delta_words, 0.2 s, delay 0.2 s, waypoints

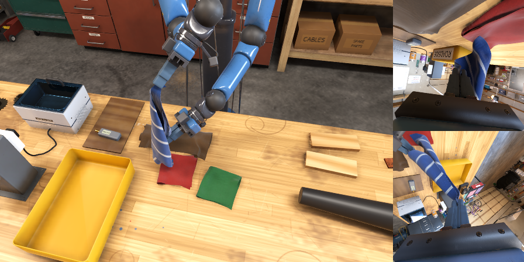R -123 511 584, -62 63 -46, 21 -44 -87, 2. L -142 804 610, -80 41 -44, 48 0 -88, 7. Camera 1799, -3 78 62, 100 4 0

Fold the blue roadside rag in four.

R up 1 away 1 tipaway 6 ccw 9 tipleft 5 close 2 L right 51 up 14 away 14 cw 1 tipleft 1 close 1
